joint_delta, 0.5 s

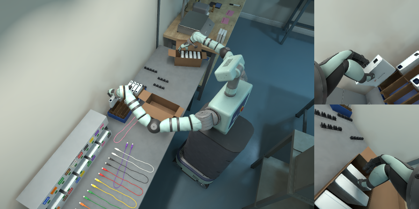R joints 68 63 -46 57 120 -75 -14, 642 -387 122, 0 0 -100, 81 59 0, 29, tips 13 18 105, 20 60 106, 5 60 105. L joints 64 58 -21 67 74 -83 49, 684 425 211, 18 -6 -98, -95 -25 -16, 18, tips 13 -23 104, 20 -54 105, 5 -54 106. Torso joints 237. Base. Camera -84 922 1348, 35 -46 -81, -77 -64 3

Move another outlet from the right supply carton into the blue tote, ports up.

R496487477486497525482493t500504500i500495500m500496500 L471485495498470543492485t502486496i499507498m500508497 T499 B500500500
